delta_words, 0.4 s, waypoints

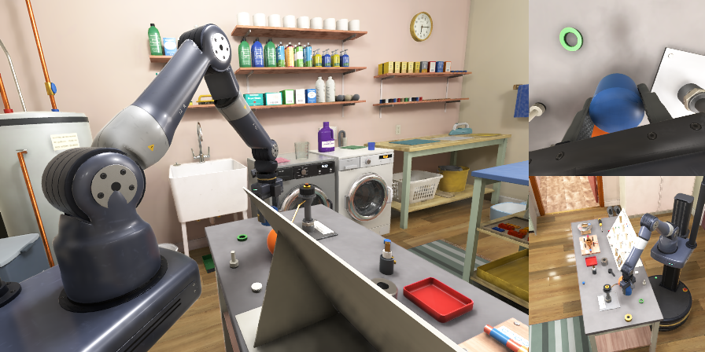R -6 325 802, 0 100 -1, 67 1 74, 58. Base. Camera 1216, -2 23 97, 100 7 0

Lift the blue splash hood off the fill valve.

R left 2 down 39 near 1 cw 10 close 10 B500500500
